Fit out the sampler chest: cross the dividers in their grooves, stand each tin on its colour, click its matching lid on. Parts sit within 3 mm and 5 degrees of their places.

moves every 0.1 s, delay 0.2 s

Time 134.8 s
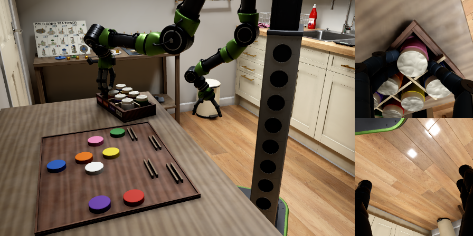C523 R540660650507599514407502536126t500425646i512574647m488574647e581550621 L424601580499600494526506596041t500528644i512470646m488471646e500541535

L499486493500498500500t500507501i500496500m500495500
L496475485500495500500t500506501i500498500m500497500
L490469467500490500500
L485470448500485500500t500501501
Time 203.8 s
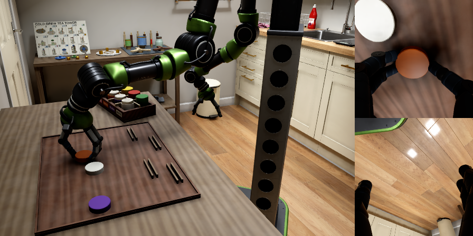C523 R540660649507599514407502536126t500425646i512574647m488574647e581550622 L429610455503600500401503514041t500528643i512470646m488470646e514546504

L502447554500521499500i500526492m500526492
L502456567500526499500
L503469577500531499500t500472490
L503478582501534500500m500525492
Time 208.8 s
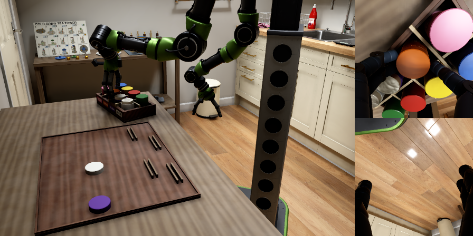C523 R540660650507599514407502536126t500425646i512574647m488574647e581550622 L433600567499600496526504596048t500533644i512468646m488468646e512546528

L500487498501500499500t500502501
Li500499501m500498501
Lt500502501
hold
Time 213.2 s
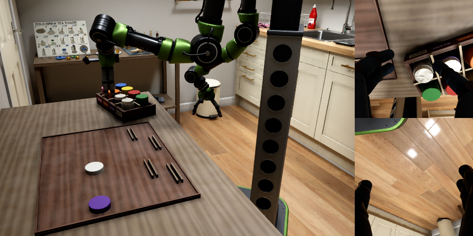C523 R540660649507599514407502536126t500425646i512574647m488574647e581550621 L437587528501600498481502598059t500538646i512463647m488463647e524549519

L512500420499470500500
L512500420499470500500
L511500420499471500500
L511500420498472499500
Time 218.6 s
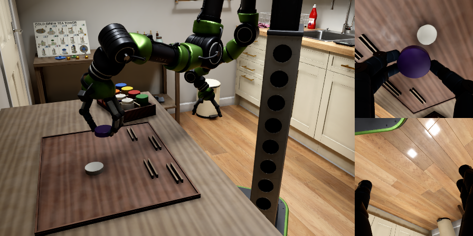C523 R540660649507599514407502536126t500425646i512574647m488574647e580550622 L449586447503600498408504538041t500531644i512472646m488473647e521547502

L494500584501528500500
L494500584501529500500
L494500584501530500500
L495500584501531500500
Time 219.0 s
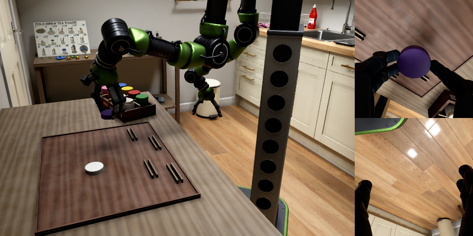C523 R540660649507599514407502536126t500425646i512574647m488574647e580550622 L447586476503600497424505564041t500531644i512472646m488473647e527549514

L494500584501532500500
L494500584501532500500
L494500584501532500500
L494502584501532500500
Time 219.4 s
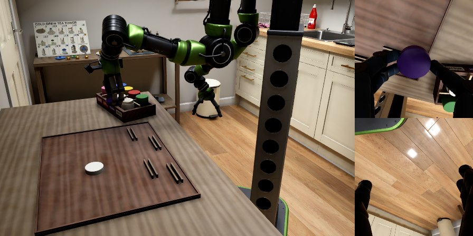C523 R540660649507599514407502536126t500425646i512574647m488574647e580550622 L445586508502600495456505590041t500531644i512472646m488473647e532550519

L494504583501532500500
L494508581502530500500
L495512576502527500500
L496516560502521500500
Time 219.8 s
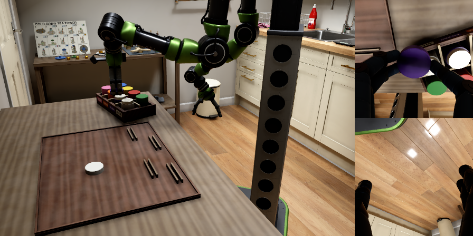C523 R540660649507599514407502536126t500425646i512574647m488574647e580550622 L443587533501600494487506599041t500531644i512472646m488473647e530550520

L498519542501515500500
L499514522
L500508509
hold
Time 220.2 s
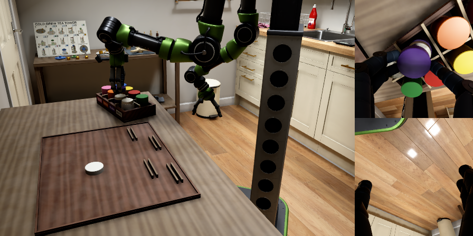C523 R540660650507599514407502536126t500425646i512574647m488574647e581550622 L442593553500600495511505599041t500531644i512472646m488473647e524549522

hold
hold
L501502500501500501500
L500505500
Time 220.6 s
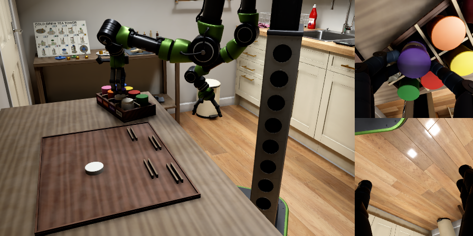C523 R540660649507599514407502536126t500425646i512574647m488574647e581550621 L442594554500600496513504599041t500531644i512472646m488473647e524549523

L501507499t500480495i500518495
L501507499
L501507499
L501507500
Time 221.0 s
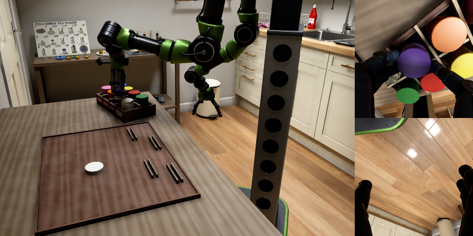C523 R540660650507599514407502536126t500425646i512574647m488574647e581550622 L442596554499600496513504599042t500531645i512472646m488473646e524549523

L501507500m500518494
L501506500i500517495m500518495
L501507500t500479494
L501508500t500478493
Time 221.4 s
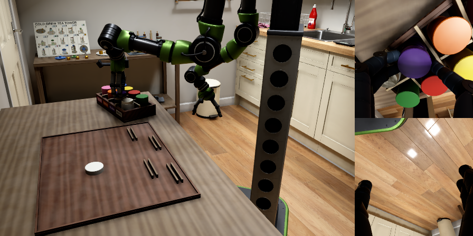C523 R540660649507599514407502536126t500425646i512574647m488574647e581550622 L442598554499600496513504599041t500531645i512473646m488473646e525549523

hold
hold
Lt500476493i500518496m500519495
Lt500475492i500519495m500520494
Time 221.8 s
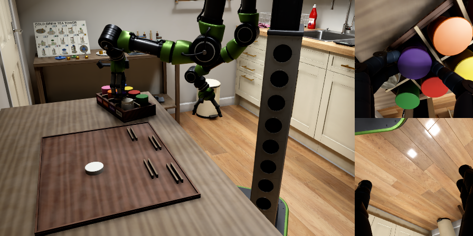C523 R541660650507599514407502536126t500425646i512574647m488574647e580550622 L442598554499600496513504599041t500531645i512473646m488473646e524549523

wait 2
L501501499
L501496499
L501492499
L501490499
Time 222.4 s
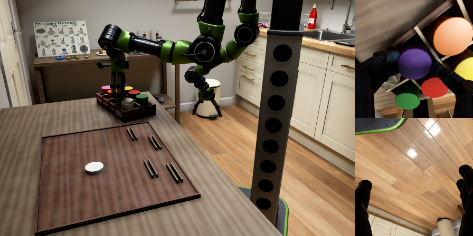C523 R541660650507599514407502536126t500425646i512574647m488574647e580550622 L442598554499600496513505599041t500531645i512473646m488474646e524549523

L501489499
L502492499
hold
L501498500
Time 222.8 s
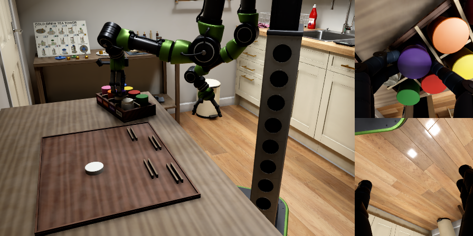C523 R540660650507599514407502536126t500425646i512574647m488574647e581550621 L442596554499600496513504599041t500531645i512473646m488473646e524549523

hold
hold
L501500499502500503500
L501501499503500505500
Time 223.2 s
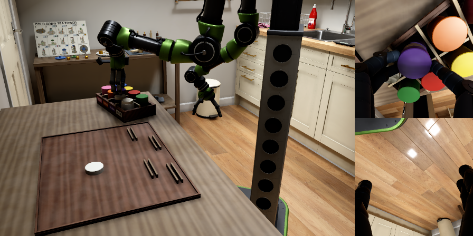C523 R540660650507599514407502536126t500425646i512574647m488574647e581550622 L442595554499600496513504599041t500531645i512473646m488473646e524549523

L502504499503500505500
L501506499
L501507499
L501507500
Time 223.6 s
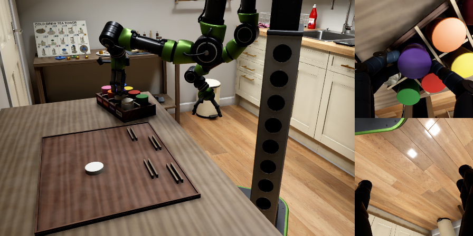C523 R540660649507599514407502536126t500425646i512574647m488574647e581550621 L442596554495600499513501599041t500531645i512473646m488473646e527549522

L501507500
L501507500
L501506500
L501505500
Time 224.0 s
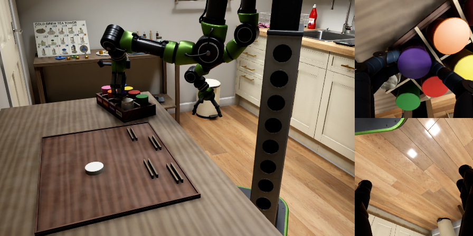C523 R540660650507599514407502536126t500425646i512574647m488574647e581550622 L442598554494600499513501599041t500531645i512473646m488473646e528549522

hold
Lt500476493
hold
hold
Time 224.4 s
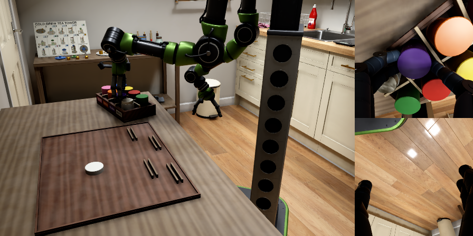C523 R540660649507599514407502536126t500425646i512574647m488574647e581550622 L442600554494600499513501599041t500531645i512472646m488473646e528549522

hold
hold
L501499499
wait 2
L501500500t500488497i500510498m500510498
Lt500499500i500501500m500501500
Lt500502500i500499500m500499500
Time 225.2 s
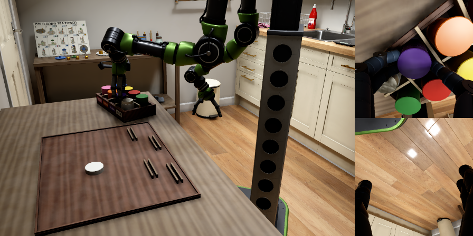C523 R540660649507599514407502536126t500425646i512574647m488574647e581550622 L442600553494600499513501599041t500531645i512472646m488473646e528549522

L501498500t500503500i500497500m500498500
L501495500t500503500i500497500m500497500
L501491500t500503500i500497500m500497500
L501486500499500497500t500502500i500497500m500497500
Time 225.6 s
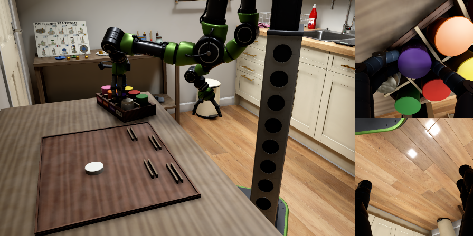C523 R540660649507599514407502536126t500425646i512574647m488574647e581550622 L442600554494600499513501599046t500534645i512470646m488471647e528549522

L500484500498500495500t500500501i500497500m500496500
L500487500498500495500
Li500498500
Lt500501500
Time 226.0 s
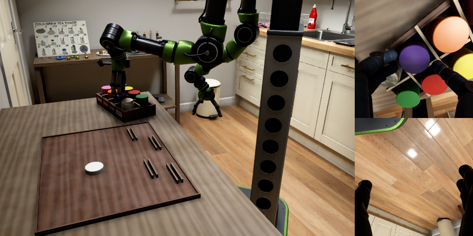C523 R540660649507599514407502536126t500425646i512574647m488574647e581550622 L442596554497600499513502599052t500536645i512467646m488468647e526549522

Lt500501500m500499500
hold
Lt500490500i500510500m500510500
Lt500481500i500517500m500517500
Li500517500m500517500
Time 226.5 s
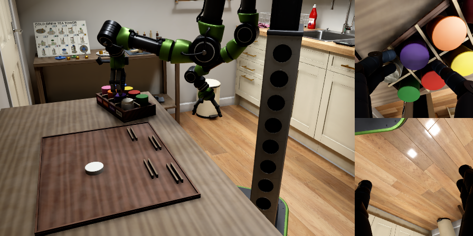C523 R540660649507599514407502536126t500425646i512574647m488574647e581550622 L442594554499600497513503599053t500536646i512466646m488466646e524549523

hold
hold
hold
hold
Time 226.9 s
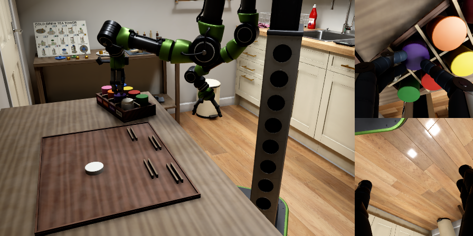C523 R540660650507599514407502536126t500425646i512574647m488574647e581550622 L442595554499600497513503599017t500517646i512483646m488484647e524549523

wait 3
L501506499
L501512499
L501517499
L501517500
L501518499t500501501
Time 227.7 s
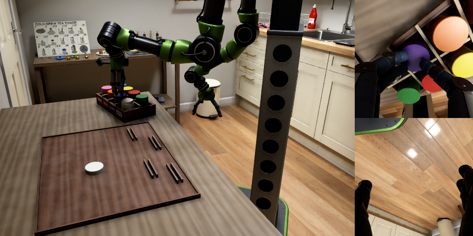C523 R540660650507599514407502536126t500425646i512574647m488574647e580550622 L442596554499600498513502599016t500517645i512484646m488483646e525549523

L500515499t500503502i500501501m500502501
L500505498t500505503m500503501
L501495498t500506504m500504502
L501493499t500507504i500501501m500504501
